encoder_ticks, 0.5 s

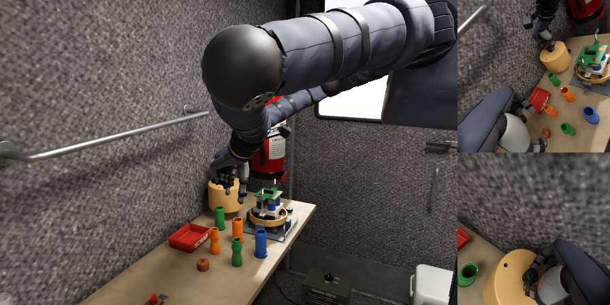R joints 68 14 -101 70 36 -51 74, 629 -20 906, 0 0 -100, 99 12 0, 10, tips 15 29 124, 17 65 125, 6 44 63, -10 41 57, -22 41 52. L joints 70 69 -105 127 27 -44 62, 423 223 977, 0 0 -100, -92 39 0, 29, tips 15 -17 124, 15 -77 125, 6 -44 74, -10 -40 66, -21 -39 60. Torso joints 846. Base. Camera -20 852 1305, 57 -78 -27, -81 -58 -2
2822,2209,900,2841,2454,1467,2891,10,15,29,124,17,65,125,6,44,63,-10,41,57,-22,41,52,2841,2837,851,3498,2357,1542,2749,29,15,-17,124,15,-77,125,6,-44,74,-10,-40,66,-21,-39,60,846,0,0,2048

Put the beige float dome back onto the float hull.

2933,2293,938,3074,2521,1308,2912,0,17,47,118,18,49,119,6,44,63,-10,43,56,-22,42,50,2840,2837,851,3498,2355,1542,2750,29,15,-17,124,15,-77,125,7,-43,75,-10,-40,66,-21,-39,60,847,0,0,2048
